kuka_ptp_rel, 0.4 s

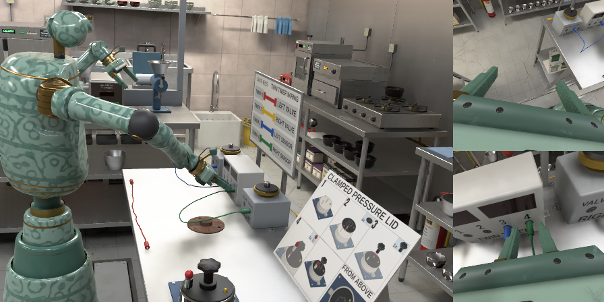R joints 92 40 -121 94 25 -54 -60, 640 -234 69, 83 1 -56, 1 -100 -1, 34. L joints -27 59 75 125 -117 106 -55, 345 478 318, 69 -26 -68, -46 -88 -14, 110. Torso joints 351. Base. Camera 172 -1813 708, 27 92 -29, 96 -26 7

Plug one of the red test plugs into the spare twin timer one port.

R: PTP_REL {A1 1.16, A2 8.55, A3 -0.97, A4 14.34, A5 -11.75, A6 3.37, A7 -2.85}
L: PTP_REL {A1 0.03, A2 0.09, A3 -0.18, A4 -0.12, A5 -0.01, A6 -0.13, A7 0.04}
